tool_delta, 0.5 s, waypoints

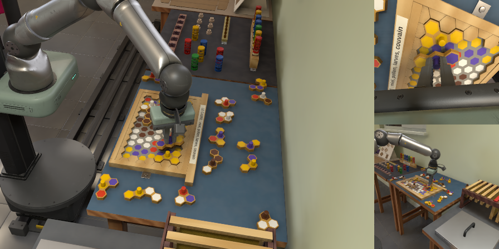R -5 713 736, -4 99 13, -96 0 -29, 11. Base. Camera 779, 4 67 74, 100 -6 0

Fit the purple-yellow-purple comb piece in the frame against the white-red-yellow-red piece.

R502499513500500500489 B500500500
